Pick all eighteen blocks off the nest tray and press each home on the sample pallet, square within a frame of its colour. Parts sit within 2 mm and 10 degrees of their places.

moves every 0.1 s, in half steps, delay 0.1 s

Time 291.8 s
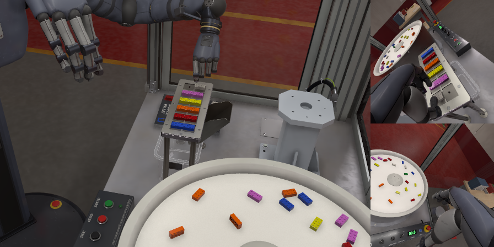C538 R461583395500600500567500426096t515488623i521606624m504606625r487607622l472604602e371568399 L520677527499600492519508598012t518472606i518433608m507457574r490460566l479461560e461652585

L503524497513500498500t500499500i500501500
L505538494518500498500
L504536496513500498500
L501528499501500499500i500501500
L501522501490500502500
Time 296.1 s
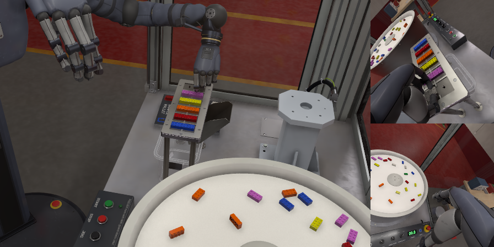C538 R461583395500600500567500426096t515488623i521606624m504606625r487607622l472604602e371568399 L521685527498600501519500598004t518467607i519441608m507455562r490457556l478458551e462652584

L500498500503500500500
L504496498503500508500
L499500499503500497500
L493500499499500489500
L500498500503500500500
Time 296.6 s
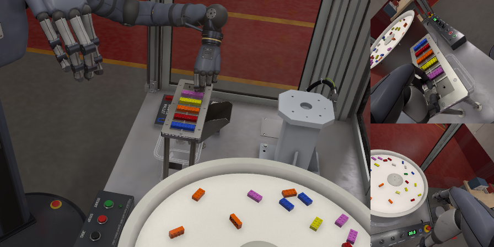C538 R461583395500600500567500426096t515488623i521606624m504606625r487607622l472604602e371568399 L521685527499600501519499598004t518467607i519441608m507455562r490457556l478458551e462652585

L504496498503500508500e520480499
L499498499501500499500
L493500499499500489500
L500496500503500500500
L504494498503500508500
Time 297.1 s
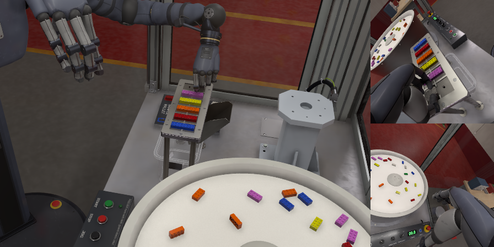C538 R461583395500600500567500426096t515488623i521606624m504606625r487607622l472604602e371568399 L521685527502600500519499598004t518467607i518441608m507455562r490457556l478458551e461652586

L499496499501500499500
L493498499498500490500
L500496500500500500500
R497500500 L504494498503500508500
L499496499501500499500
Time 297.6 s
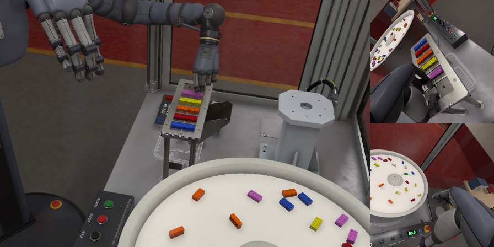C538 R461583395500600500567500426096t515488623i521606624m504606625r487607622l472604602e371568399 L521685527500600501519499598004t518466607i518440609m507455562r490457556l478458551e462651586

L493498499498500490500
L500494500500500500500
L504492498502500510500
L497494500501500499500
L492496500498498490500
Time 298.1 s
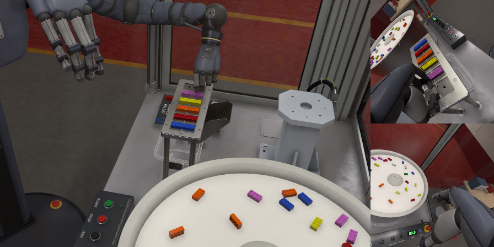C538 R461583395500600500567500426096t515488623i521606624m504606625r487607622l472604602e371568399 L521685527498600502519499598004t518466607i519440608m507455562r490457556l478458551e463650585

L499494499500500500500
L504492498502500510500
L499496499500500500500
L494498500498500490500
L500494500500500500500
